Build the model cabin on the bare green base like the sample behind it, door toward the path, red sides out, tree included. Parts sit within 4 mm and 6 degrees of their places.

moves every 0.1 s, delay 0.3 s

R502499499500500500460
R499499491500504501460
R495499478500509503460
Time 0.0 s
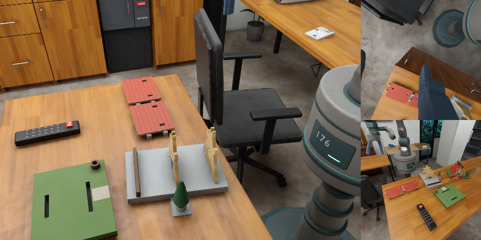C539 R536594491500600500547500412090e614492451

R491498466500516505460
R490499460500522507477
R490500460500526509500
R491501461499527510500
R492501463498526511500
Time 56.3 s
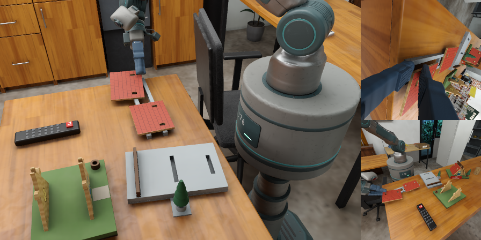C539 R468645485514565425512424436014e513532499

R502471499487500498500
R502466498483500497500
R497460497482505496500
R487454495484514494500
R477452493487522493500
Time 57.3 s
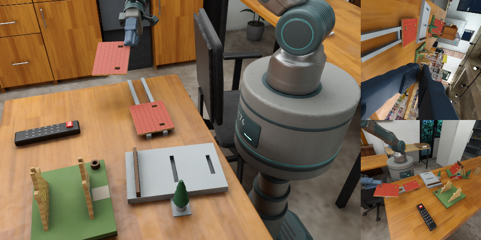C539 R457613480492526404488404475005e518529503

R461477484487528493500
R463480485488525494500
R472486488491519495500
R486493494
hold
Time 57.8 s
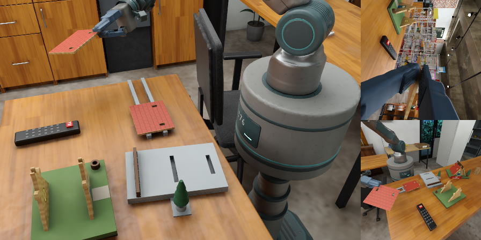C539 R436601473449507414471405509005e520521495

R502498500500501501500
hold
hold
hold
hold
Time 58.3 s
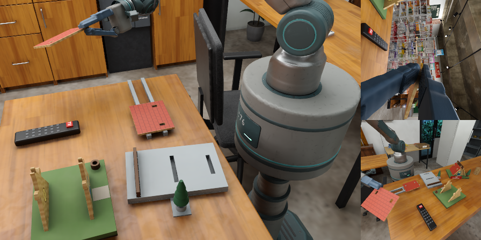C539 R430598471439504421470407519005e520520493

B500502500
B498509500
B496519500
B493529500
B491539501
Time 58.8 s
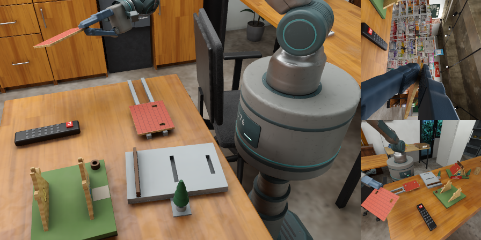C539 R431599470439504421470407519005e521520491

B490548501
B488556501
B487562500
B485567501
B485570501
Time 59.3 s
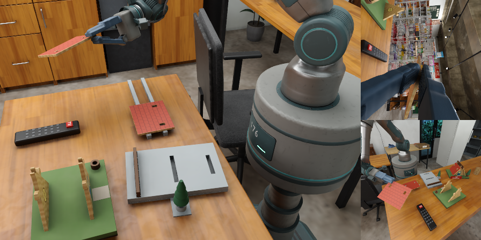C539 R440598454439504421470406519005e528520478

B484572501
B485573501
R501499500 B485571501
B485568501
B486564501
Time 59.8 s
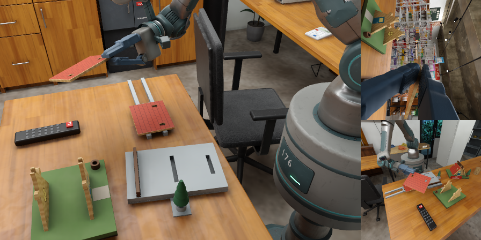C539 R458598423439504421470407519005e545520449

B487559501
B489551501
B491542500
B493533500
B495524500
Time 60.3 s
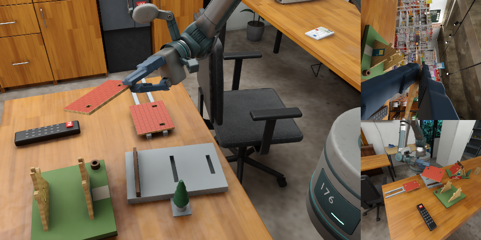C539 R476598391439504421470406518005e565520415

B497513500
hold
hold
hold
hold
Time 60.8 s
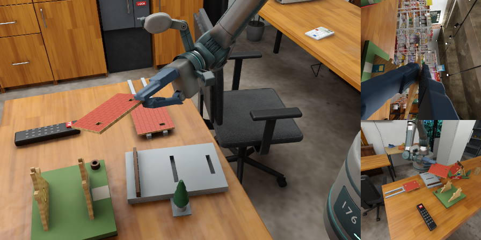C539 R481598382439504421470406518005e571520406

hold
hold
hold
R485506497493506496500
R468514495486513492500
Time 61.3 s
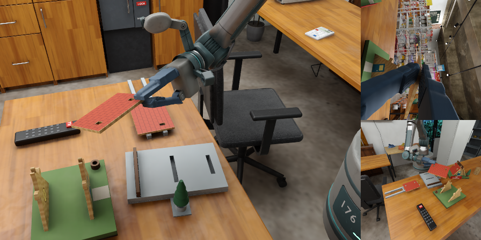C539 R481598383439504421470407518005e571520406

R454521490481517489500
R451521488480519488500
R456519487479519487500
R463517487479520487500
R468517487478520487500
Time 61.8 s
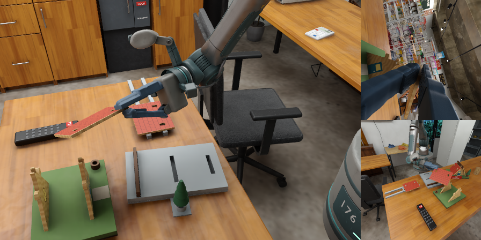C539 R465606379425497434464418545005e561528401

R472519486478519487500
R479523485480516487500
R487524486483514489500
R494516490489509493500
R499506495
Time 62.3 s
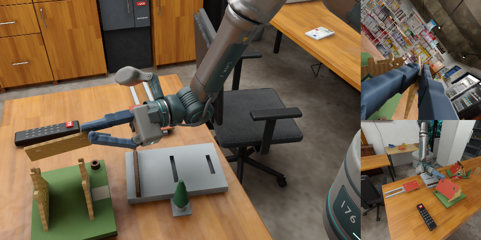C539 R449616373408497462468450580005e552533387

hold
hold
hold
R502499499
R505498499501502500500
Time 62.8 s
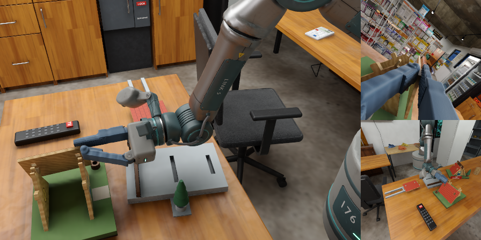C539 R447620370405500469472460587005e550535383

R507497499500503500500
R506498499496502499500
R502501500491501497500
R500504501
R501504501
R502504499502500501500
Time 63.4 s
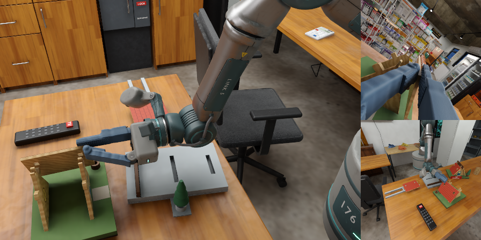C539 R448620370404500472474463589005e551534382

R502502497504500502500
R502500495505500502500
R503500494506499502500
R504500494506499502500
R503501494506499502500
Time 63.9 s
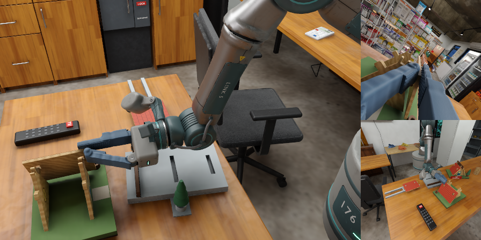C539 R448623370404500472474464590005e550536382

R503501494505499501500
R503502494505500501500
R503501495505501502500
R503501495504501502500
hold
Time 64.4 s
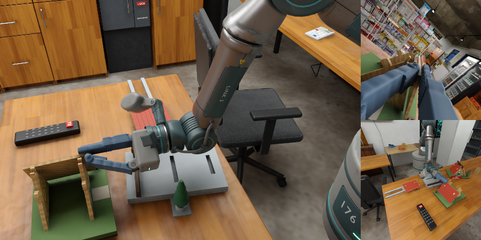C539 R449624368404501471474455585005e549536381

hold
hold
R502499499501500500510
R502498499501500501504
hold
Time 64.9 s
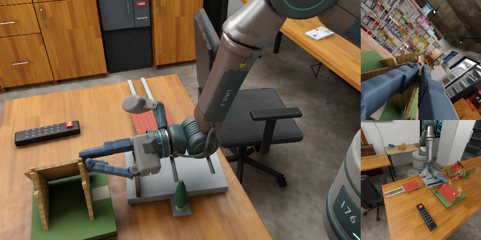C539 R450625366404500472475451584005e549537380

R504499500
R507499501
R511498502
R513497503
R516498504
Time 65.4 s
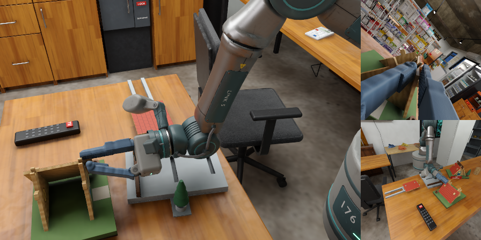C539 R450625366404500472476450583010e549537380

R517499504
R512498503
hold
R501498499
hold
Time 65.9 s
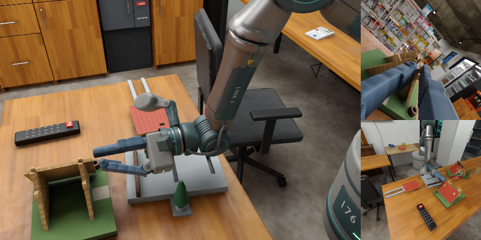C539 R457624369404500472476450583010e550535382

R501499499500500500526
R506497498497495495500
R514494497494489488500
R520491497495484481500
R522492496500482477500
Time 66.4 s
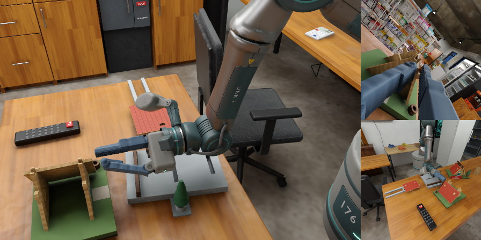C539 R458625368405501470473452583010e551534382

R522493494507483476500
R523494493513486476500
R524494492517488478500
R524494492519490480500
R524495493519491483500
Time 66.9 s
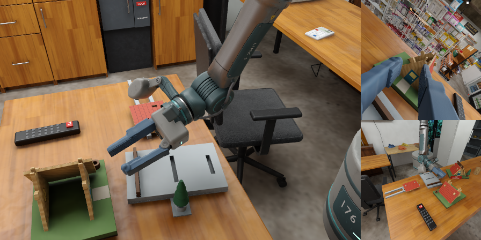C539 R468622366423536448437466570036e566517387

R524494493518493485500
R525495493515494486500
R526495491512495487500
R526496490510495487500
R527497490508495486500
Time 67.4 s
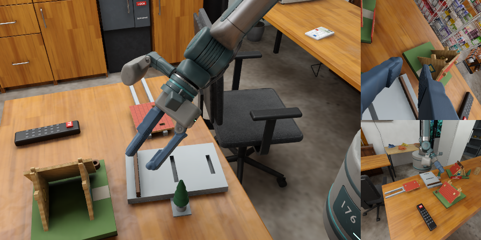C539 R479619363445570455419468549036e580505380

R527499490509496486500
R528502491510497486500
R526505491512497489500
R522509493514497492500
R515508495511498495500
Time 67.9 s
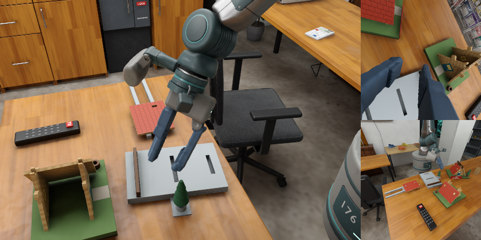C539 R492619359466587465410480539036e586500374

hold
hold
hold
hold
R502511502501500500500
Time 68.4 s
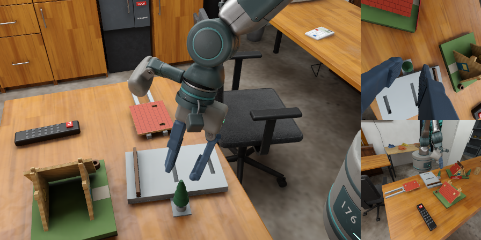C539 R498622357473594477408482534036e588499370

R502523505
R503533504501500499500
R502532501
R503528499
R503521499
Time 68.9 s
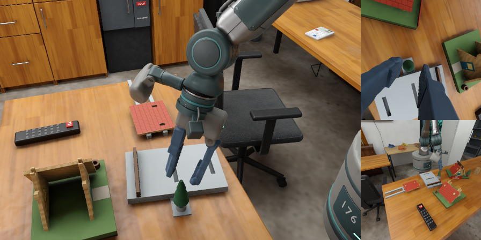C539 R498630359474594478408482534036e583502371

R503514499
R503509499
R502504499
hold
hold
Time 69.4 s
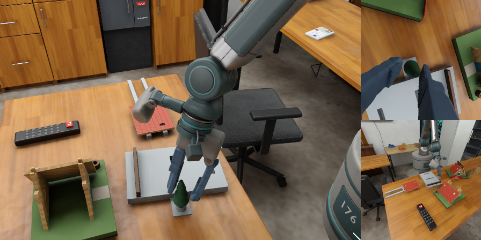C539 R499640358474594478407482534036e577506371

hold
R501499500500500500478
hold
hold
R502498499
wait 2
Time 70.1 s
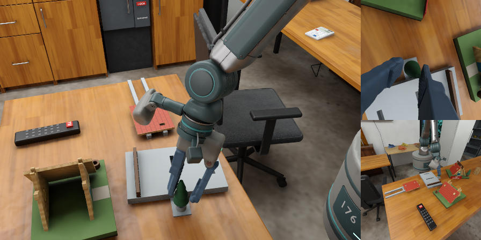C539 R499641359474594478407482534021e576506371

R501497500500500501493
R501493500500500501504
R501487500
R501480499
R495476504500500500500
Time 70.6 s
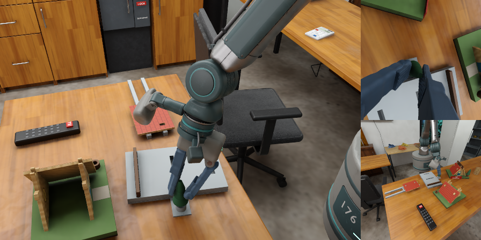C539 R499640359474594478408482534019e577506371

R485477512
R473480522500498499500
R462483528500497498500
R455485531500497499500
R452487531500497500500
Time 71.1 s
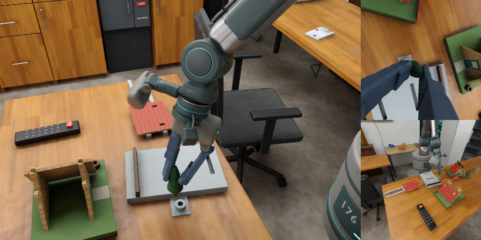C539 R493630363474594478407482533019e579504372

R452490528500496501500
R450493526500496502500
R448498523500496502500
R447502520499495503500
R453508514499496503500
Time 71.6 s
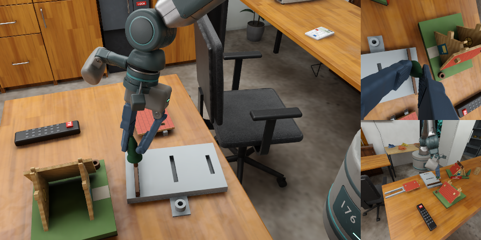C539 R468625378478595476405484526019e565517380

R464512508499498503500
R479511502
R492505499500500502500
R499499499
hold
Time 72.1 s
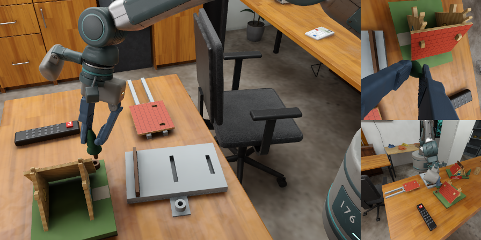C539 R447630384477594473404483521019e551535385

hold
hold
R502501500
R503503501501500500500
R504504502
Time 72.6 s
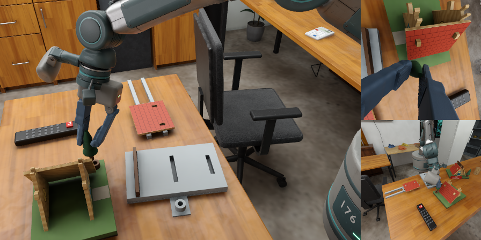C539 R447630384476593473404482521019e550535385

R504504501501500499500
R503504500
R502505499
R501505499
R502504499
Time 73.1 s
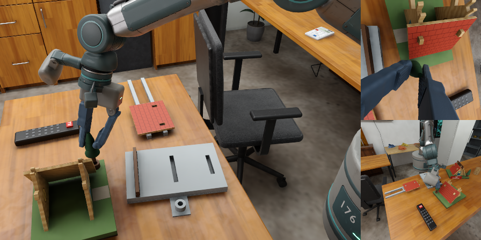C539 R448632385477594475404482521019e550536385

R502504500
R502504500
R501505500
R501504499
R501502499
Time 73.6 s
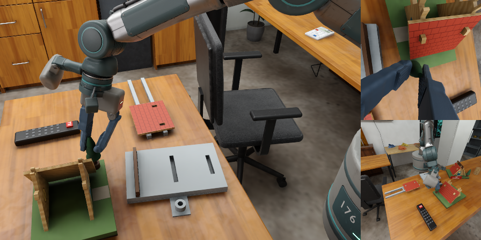C539 R448636385477594475404482521019e549537385

hold
R502499499
hold
hold
R502499499500500500517
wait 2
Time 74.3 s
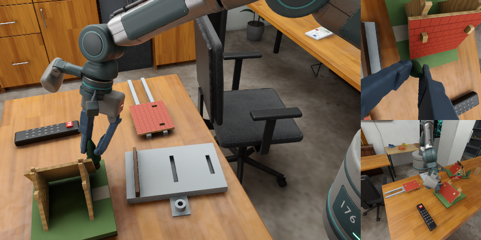C539 R447637385477594475404482521019e549538385

hold
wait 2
R500493500
R499487500
R499478500
R501472502501499501500
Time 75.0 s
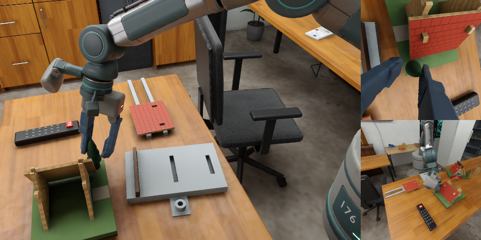C539 R448637385477594474404482521036e549538385

R508474513504495501500
R517482526507489501500
R526488539509481500500
R530491546510475499500
R532494549511472498500
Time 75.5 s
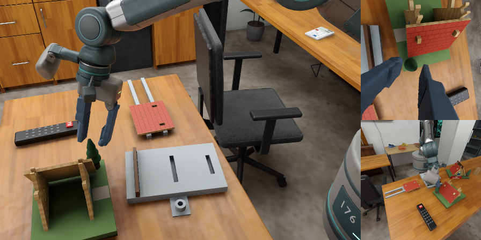C539 R447628387477594476404481518036e551534385

R533497549511471498500
R534498550511471497500
R534499550511471496500
R534503550512472495500
R533505550513473495500
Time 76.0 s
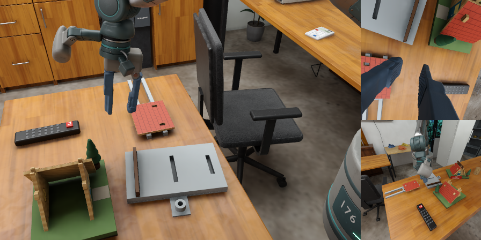C539 R461624410486598485405483474036e557529393

R532507549514474495500
R532509548514474494500
R531513546513473493500
R529517543511473492500
R524521535508477491500
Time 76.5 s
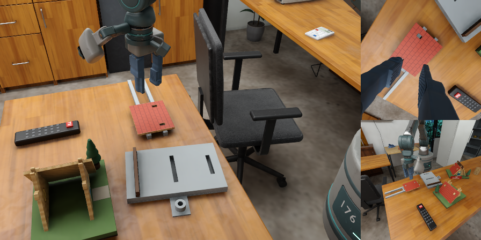C539 R478627438498600503431501427036e562527401

R518521526506483492500
R511514513503491495500
R505505504
R502498499501500500500
hold
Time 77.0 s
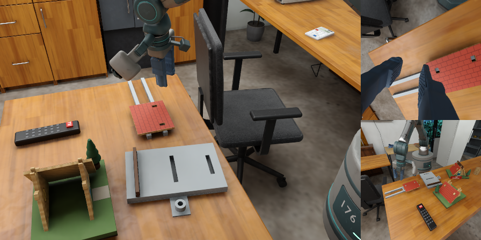C539 R490636456507598519466520408036e561530406

hold
R502513501501500500497
R503526501
R503530501
R501520500500499501500
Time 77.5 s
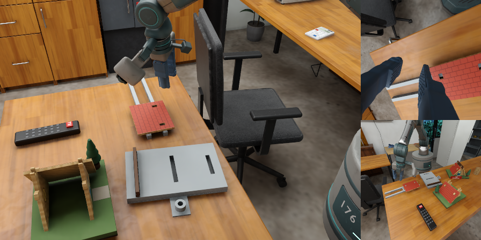C539 R490637457507598520467521408036e561530406

R502512499
R502507498
R501502497
R499499495
R499498494
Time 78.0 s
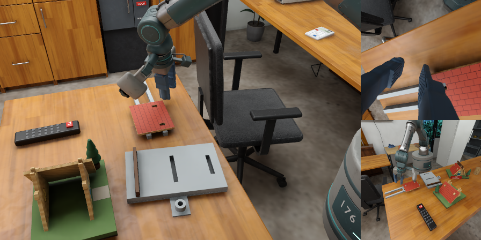C539 R491649457507598520467521408033e558535407

R499498493
R499498493
R499498493
R499499493
R499499493
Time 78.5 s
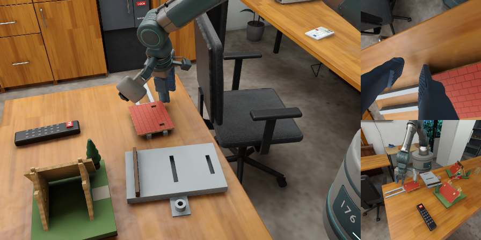C539 R490649455507598520467521408033e558535406

R499499493
R499498494
R499498494
R500498494500502500500
R504499496500508500500
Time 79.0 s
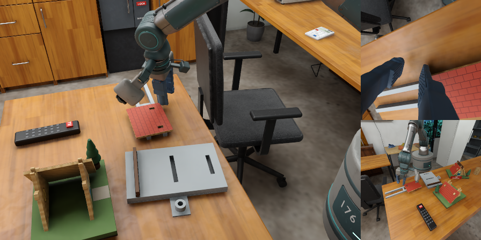C539 R489649452507598520467521408033e557534404

R508499499500515500500
R511499499500522500500
R512498496500526501500
R512498489500527501500
R512498484500528500500
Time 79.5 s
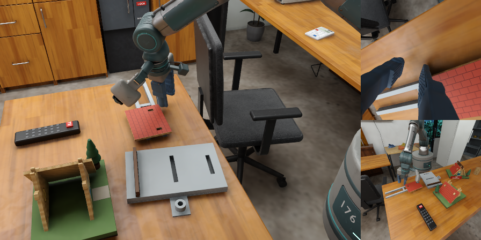C539 R490649450510598519455521413033e557535404

R509499480500528500500
R506499478500528500500
R502499478500527500500
R499499480500525500500
R496499486499516500500
